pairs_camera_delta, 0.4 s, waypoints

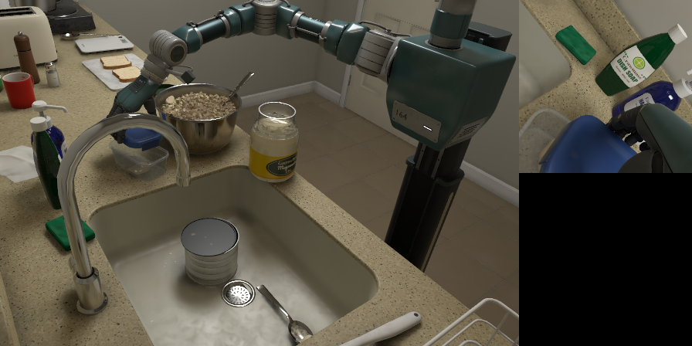R -312 -108 1093, -16 76 63, -67 39 -63, 93, tips 16 -8 124, 21 100 126, 4 99 125, -12 99 122, -27 94 107. Camera 824, 7 -82 -56

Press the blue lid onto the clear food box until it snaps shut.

position x=+28 y=+19 z=-25 rotation rx=+0.2 ry=-2.8 rz=-1.8 grip=-15 thumb thumb_x=-2 thumb_y=+34 thumb_z=+2 index index_x=+0 index_y=-16 index_z=+3 middle middle_x=+0 middle_y=-14 middle_z=+0 ring ring_x=+0 ring_y=-6 ring_z=+1 little little_x=-1 little_y=+3 little_z=-2
